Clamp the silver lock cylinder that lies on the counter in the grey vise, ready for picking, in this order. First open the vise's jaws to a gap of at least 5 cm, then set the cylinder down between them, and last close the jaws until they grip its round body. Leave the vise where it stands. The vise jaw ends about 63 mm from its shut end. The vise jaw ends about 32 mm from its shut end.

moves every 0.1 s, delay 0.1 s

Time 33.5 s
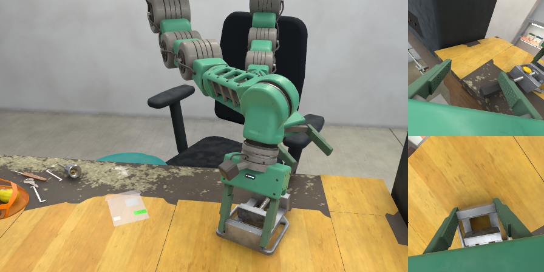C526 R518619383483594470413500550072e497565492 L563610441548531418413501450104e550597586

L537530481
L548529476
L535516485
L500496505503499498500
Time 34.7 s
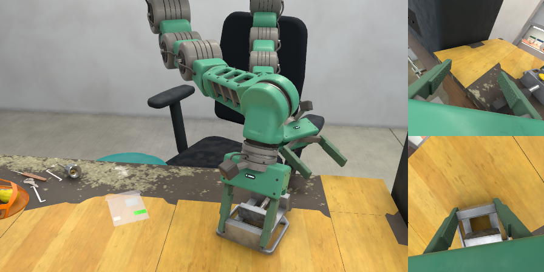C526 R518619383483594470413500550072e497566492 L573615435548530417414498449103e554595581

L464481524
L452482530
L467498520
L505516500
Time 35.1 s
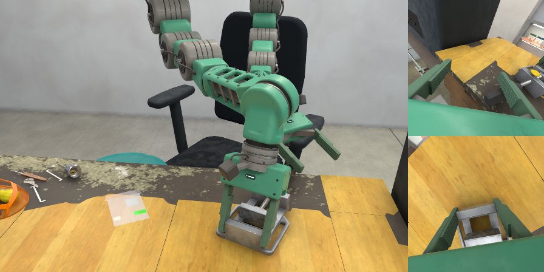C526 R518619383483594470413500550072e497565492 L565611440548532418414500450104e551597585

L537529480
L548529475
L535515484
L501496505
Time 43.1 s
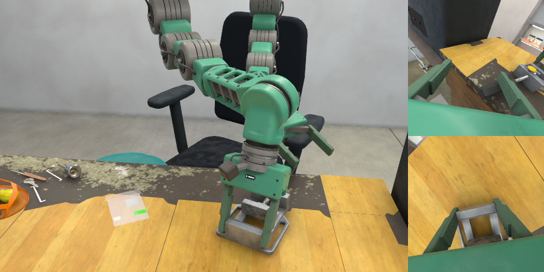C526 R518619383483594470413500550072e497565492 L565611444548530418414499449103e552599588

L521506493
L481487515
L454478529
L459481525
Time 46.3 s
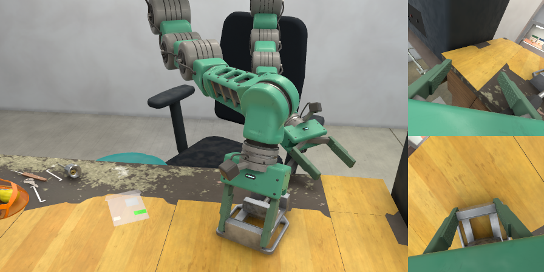C526 R518619383483594470413500550072e497565492 L578616438548531418414498450104e556596584

L452483530
L468497520
L505516499
L538530480
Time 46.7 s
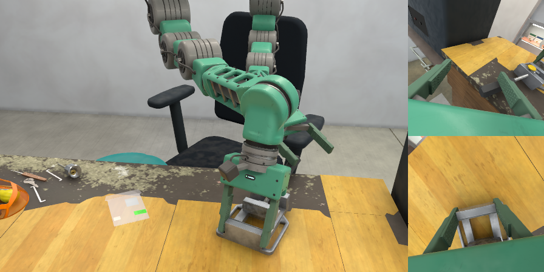C526 R518619384483594470413500550072e497565492 L565611446548531418414500449104e551599591

L548530476
L536516484
L501496504
L465481524
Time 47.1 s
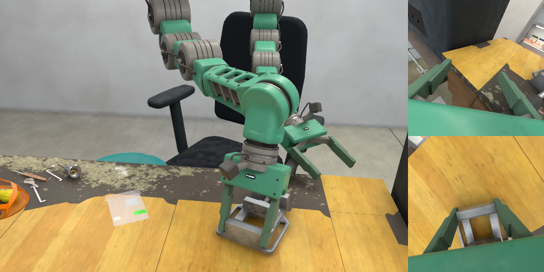C526 R518619383483594470413500550072e497565492 L577616438547531417414498450104e556596585

L453483530
L469498520
L504516500
L537530480
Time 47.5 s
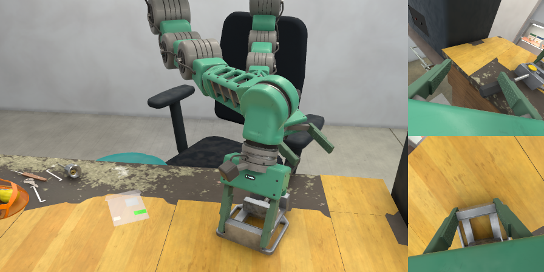C526 R518619384483594470413500550072e497565492 L565611446548531418414500449104e551599591

L548530475
L537516483
L502496503
L465481524
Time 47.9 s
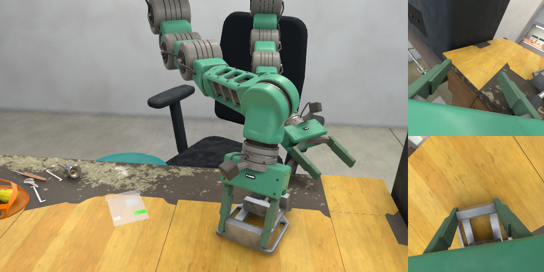C526 R518619383483594470413500550072e497565492 L577616439547531417414498450103e556597585

L452483530
L469497520
L505515500
L538530480
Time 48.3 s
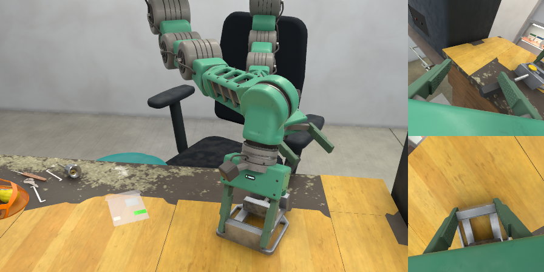C526 R518619383483594470413500550072e497565492 L566611446548531418414500450104e551599591

L548530475
L536516484
L501496504
L465481524
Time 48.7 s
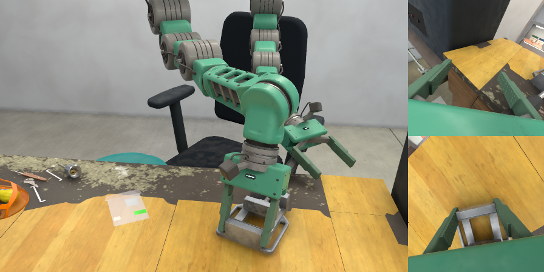C526 R518619383483594470413500550072e497566492 L578616438547531418414498450104e556597585

L454479529
L472487518
hold
hold
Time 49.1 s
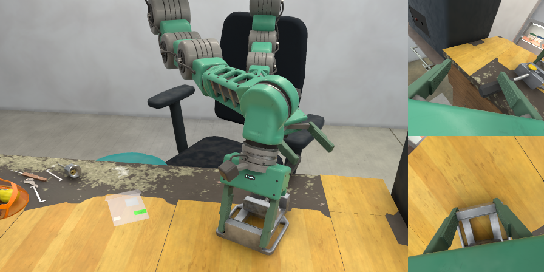C526 R518619384483594471414500550072e497565492 L565610447548532418414501450104e552599592

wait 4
L501500501
hold
hold
hold
R501504501500500500516
R500502501
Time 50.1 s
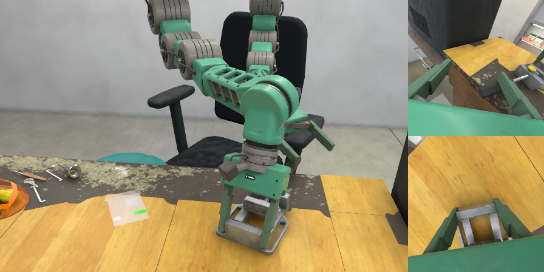C526 R518619384483594470414500550072e497565492 L566610446548531418414501449104e552599591

R500501500
R500498500
R500494500
R500488499
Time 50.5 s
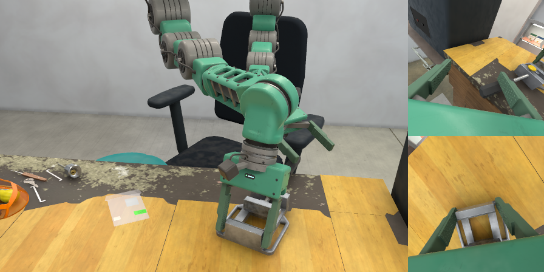C526 R517619384483594471413500550085e497565492 L566610447548532418414501449104e552599591

R500473499
R499461499500500500462
R494464503501498500500
R488475508501496500500
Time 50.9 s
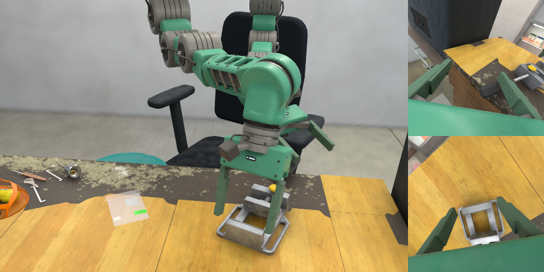C526 R517608384483594471413500550088e497560491 L566610447548531418414501449104e552599591

R476489516502491499500
R466496522503487499500
R456500527503483500500
R450501531503480500500
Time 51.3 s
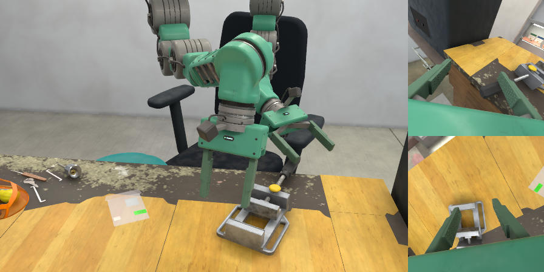C526 R507603390488595471407500537063e492566496 L566610447548532418414501449104e552599591

R448502533503479500500 L500500500
R447501533503479499500
R447500533503479499500
R447500533502479499500
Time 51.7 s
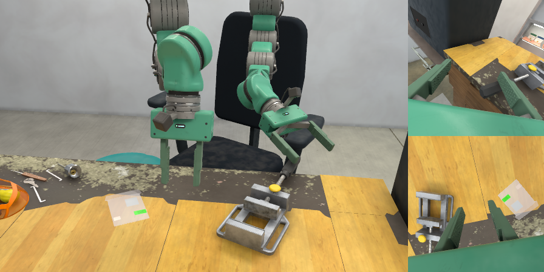C526 R486603403497596471400500509050e480578507 L566610447548532418414501449104e552599591

R447501534501479500500
R447501534501479500500
R447501534501479499500
R446501533500479499500
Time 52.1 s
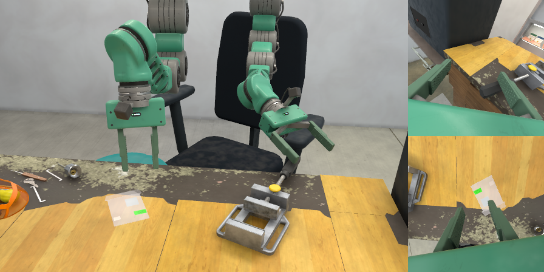C526 R466603417506596472402500481050e470585517 L566610447548532418414501449104e552599591

R446501533500479499500
R447501533499479499500
R447500533499479499500
R447502533498479499500
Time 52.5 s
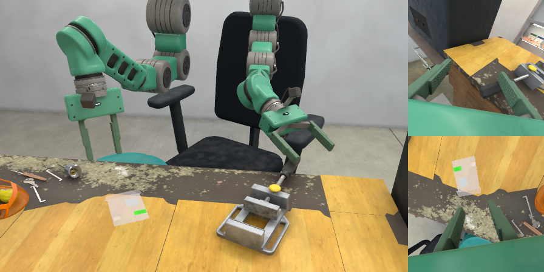C526 R444603430515595474412501453050e461587525 L566610447548532418414501449104e552599591

R450506532498480499500
R454512530498482499500
R465516523498487499500
R478517514499492499500
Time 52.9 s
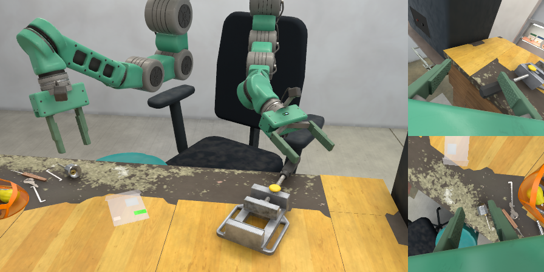C526 R425606442523594476427500431050e454587531 L566610447548532418414501449104e552599591

R490514506500496500500
R497508502500498500500e500500502
R499503500e501497503
R500501500e501496502 Le500505500
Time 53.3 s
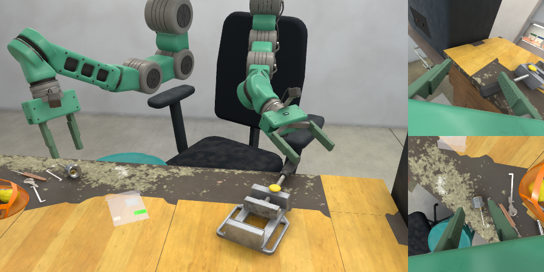C526 R421611445525594477431500427050e452589532 L566610447548532418414501449104e552599591

Re501500500 Le500507499
hold
hold
R500502499
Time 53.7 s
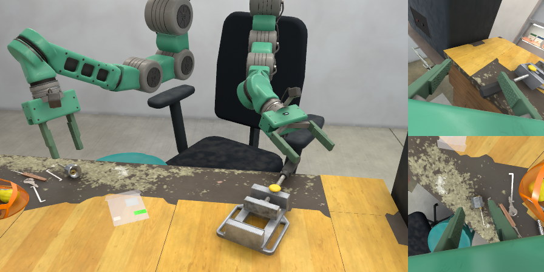C526 R421611445525594476431500427050e452588533 L566610447548531418414501449104e552600591

R500505499
R501511499500501500500
R502517498500502500460
R502522497500502500460
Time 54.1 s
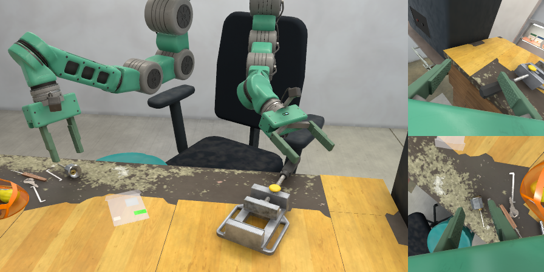C526 R421613444525594476431500428050e452590533 L566610447548531418414501449104e552600591

R502524496500502500460
R502519497
R502514498500501500460
R501507499500501500461
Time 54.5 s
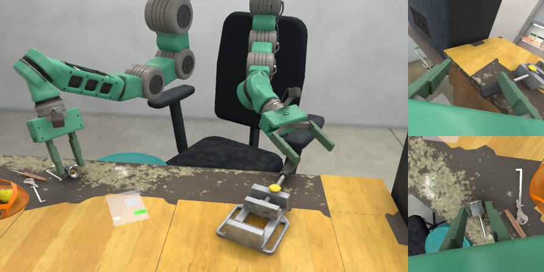C526 R422622443525594476429500430035e453594534 L566610447548532418414501449104e552600591

hold
hold
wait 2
R500497500
R500489500
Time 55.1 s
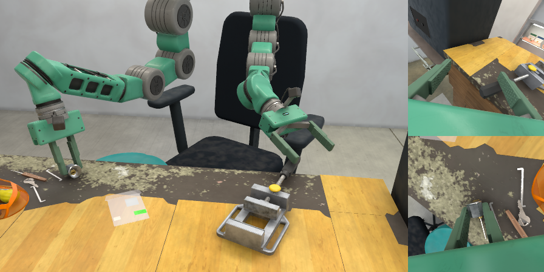C526 R422623443524594476429501430027e454595534 L566610447548531418414501449104e552600591

R500473499
R501459498
R509455494500499500500
R520461490500498500500
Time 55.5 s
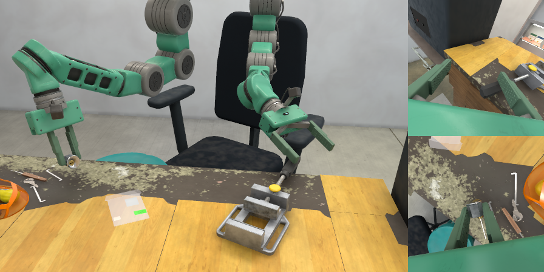C526 R422617443524594476428500430027e453590532 L566610447548532418414501449104e552600591

R536475483500497500500
R548489478500496500500
R555497474500496500500
R556499472499496499500
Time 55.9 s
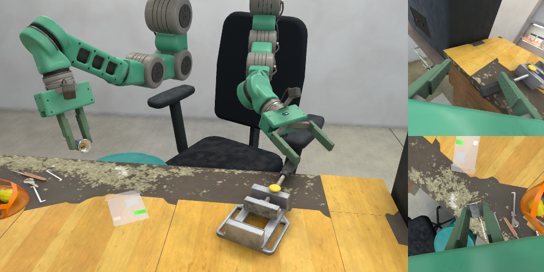C526 R435603437525594477431500428027e456584529 L566610447548531418414501449104e552600591

R557499471499496499500
R557500472499496499500
R558499472499496500500
R557500472500496500500
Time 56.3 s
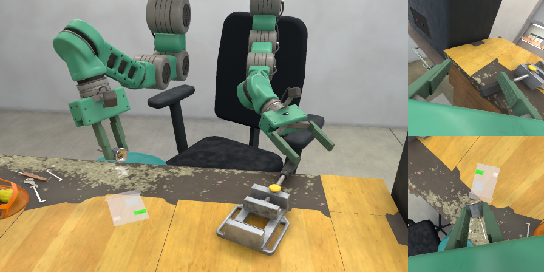C526 R458603425527594478435500424027e462583523 L566610447548531418414501449104e552600591

R557499472499496499500
R557499472499496499500
R557499472499496500500
R557499472499496500500
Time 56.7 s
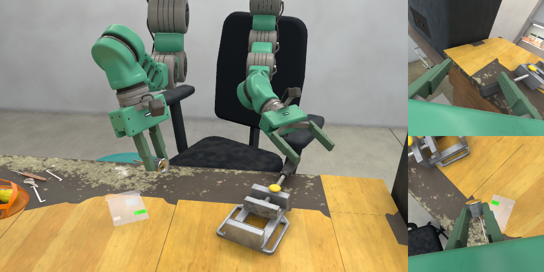C526 R478603416528594479439501421027e469581514 L566610447548531418414501449104e552600591

R557499471499496499500
R557500471499496499500
R557502471499496499500
R555504472499496500500
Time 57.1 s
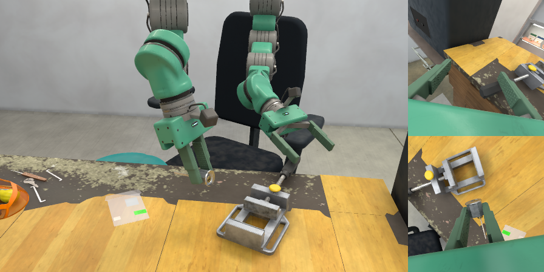C526 R504603403530594481445501417027e477575504 L566610447548531418414501449104e552600591

R549509476499496500500
R540513480498497499500
R525515487
R512513493
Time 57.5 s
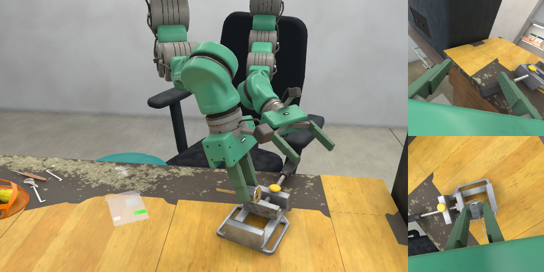C526 R524607393531593482449501414027e486568495 L566610447548531418414501449104e552600591

R503508497500500500500
hold
R499501499
hold
